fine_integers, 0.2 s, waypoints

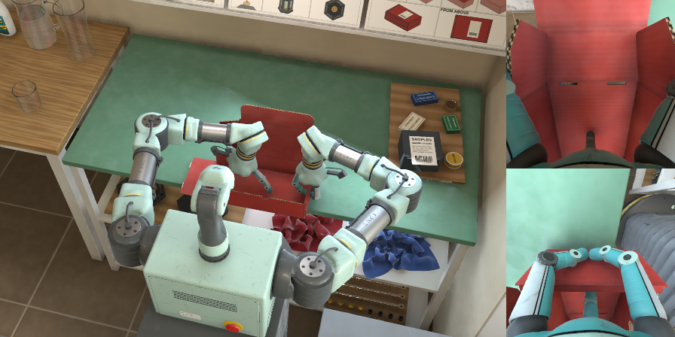R 483 -149 28, 0 -2 -100, -88 47 -1, 8, tips 0 -12 143, 8 1 141, -13 8 143. L 476 89 23, -1 24 -97, 87 49 11, 142, tips 0 109 127, 97 -56 127, -95 -55 129. Base. Camera -618 -270 1553, 59 16 -79, 25 -97 -1
48309,-14874,2821,16059,-26915,294,808,0,-1240,14261,828,108,14084,-1315,799,14313,47572,8935,2283,-14961,-25968,-3116,14210,0,10905,12691,9731,-5578,12714,-9526,-5539,12856,0,0,0

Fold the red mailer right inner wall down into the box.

48340,-14979,3059,16126,-26866,161,3812,0,-2577,14660,2151,1278,14704,-2609,1420,14771,47407,9142,1580,-14945,-25669,-3334,14210,0,10681,12865,9449,-5486,12948,-8936,-5402,13305,-2,5,2
